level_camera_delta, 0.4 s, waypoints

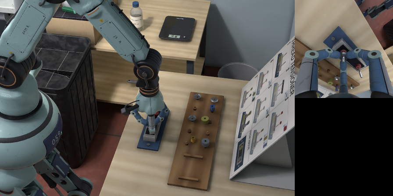R -35 1132 1115, 0 100 -1, -8 1 100, 18, tips 0 -18 132, 15 7 132, -14 7 132. Base. Camera 1182, -3 67 74, 100 4 0

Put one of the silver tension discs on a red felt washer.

R500508500500500500486t500503498i498498498m502498498 B500500500
